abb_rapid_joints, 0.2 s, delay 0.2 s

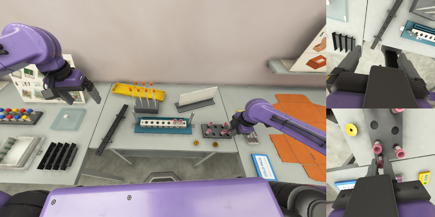R joints 97 97 66 130 -74 -93 -23, 351 -377 62, 0 0 -100, 100 -8 0, 17. L joints 152 64 45 118 -27 -111 81, 415 283 291, 0 0 -100, 0 -100 0, 94. Torso joints 804. Base. Head -3 56. Camera 121 -3 648, 56 -3 -83, -5 -100 0
T_ROB_R: MoveAbsJ [97.1,96.7,66.3,129.6,-73.7,-92.8,-23.4], vmax, fine, tool0;
T_ROB_R: g_MoveTo 16.9;
T_ROB_L: MoveAbsJ [151.9,64.1,45.2,118.2,-27.1,-111.3,80.5], vmax, fine, tool0;
T_ROB_L: g_MoveTo 94.0;
Set_torso [804.4];
Set_base [0.0,0.0,0.0];
Set_head [-2.7,56.1];

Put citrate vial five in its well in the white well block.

T_ROB_R: MoveAbsJ [101.2,98.0,72.4,132.7,-62.9,-104.1,-17.6], vmax, fine, tool0;
T_ROB_R: g_MoveTo 11.9;
T_ROB_L: MoveAbsJ [151.9,64.2,45.2,118.2,-27.1,-111.4,80.5], vmax, fine, tool0;
Set_head [-2.7,56.0];
